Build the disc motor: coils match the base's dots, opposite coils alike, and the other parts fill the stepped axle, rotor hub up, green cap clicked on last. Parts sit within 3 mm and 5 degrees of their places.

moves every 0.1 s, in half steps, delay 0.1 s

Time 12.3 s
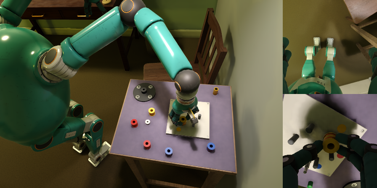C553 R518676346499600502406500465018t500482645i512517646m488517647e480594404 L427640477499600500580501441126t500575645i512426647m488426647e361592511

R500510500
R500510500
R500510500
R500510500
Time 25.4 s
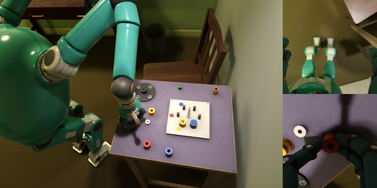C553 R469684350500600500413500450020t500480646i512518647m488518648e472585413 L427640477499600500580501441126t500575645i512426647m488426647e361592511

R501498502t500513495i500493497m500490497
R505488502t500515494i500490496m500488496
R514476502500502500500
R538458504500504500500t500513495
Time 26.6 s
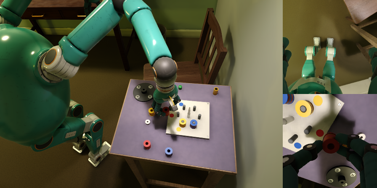C553 R505671355499600500407499463018t500482645i512517646m488517647e472591419 L427640477499600500580500441126t500575645i512426647m488426647e361592511

R554504507501506497500
R530504503
R510504502
hold
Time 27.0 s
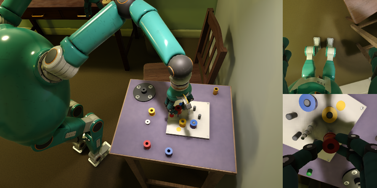C553 R515671356500600500406500466018t500482645i512517646m488517647e475594417 L427640477499600500580500441126t500575645i512426647m488426647e361592511

hold
hold
hold
R501504497501500502500
R501508497503500505500
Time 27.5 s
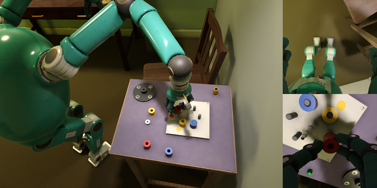C553 R515672356501600500406500466018t500482645i512517646m488517647e475594417 L427640477499600500580501441126t500575645i512426647m488426647e361592511

R499510498
R500510500
R500510500
R500510500
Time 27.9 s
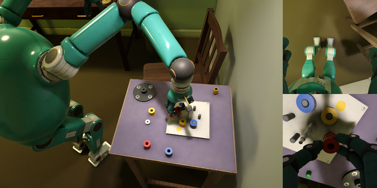C553 R515674356498600501406499466018t500482645i512517646m488517647e476596416 L427640477499600500580501441126t500575645i512426647m488426647e361592511

R500512500
R500510500
R500510500
R500510500
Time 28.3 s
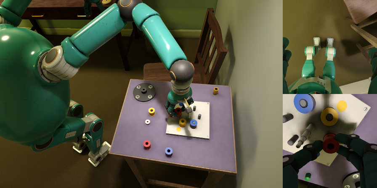C553 R515676356498600501406499466018t500482645i512517646m488517647e477597416 L427640477499600500580501441126t500575645i512426647m488426647e361592511

R500510500
R500510500
R500510500
R500510500
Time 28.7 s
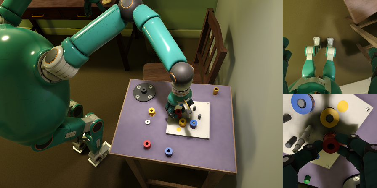C553 R515678356498600501406499466018t500482645i512517646m488517647e477597415 L427640477499600500580501441126t500575645i512426647m488426647e361592511

R500510500
R500510500
R500506500
R500502500
